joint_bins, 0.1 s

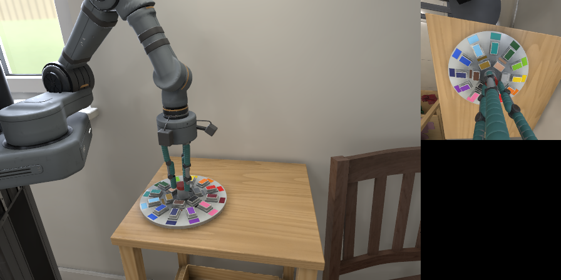R joints -64 100 35 119 -8 31 113, 393 -52 62, -1 0 -100, -40 92 1, 31. Torso joints 761. Base. Camera 307 -753 500, 22 89 -41, 97 -26 -4

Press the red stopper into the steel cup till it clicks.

128 128 128 128 128 128 128 47 128 128 128 128
